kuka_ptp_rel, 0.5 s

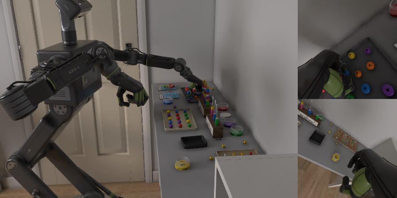R joints 82 80 -58 132 81 -81 43, 390 -285 239, 0 1 -100, 99 16 0, 13, tips 17 27 106, 18 67 107, 7 44 74, -10 40 66, -21 39 60. L joints 40 68 -46 76 57 -49 30, 530 539 4, 0 0 -100, -94 -35 0, 4, tips 17 -32 106, 18 -60 108, 6 -43 71, -10 -41 63, -21 -39 57. Torso joints 374. Base. Camera 729 -1329 660, -24 91 -34, 97 25 -4

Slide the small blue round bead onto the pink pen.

R: GRIP(13.1)
L: PTP_REL {A1 8.32, A2 1.54, A3 -0.13, A4 6.99, A5 0.23, A6 -11.09, A7 2.78}
L: GRIP(3.5)
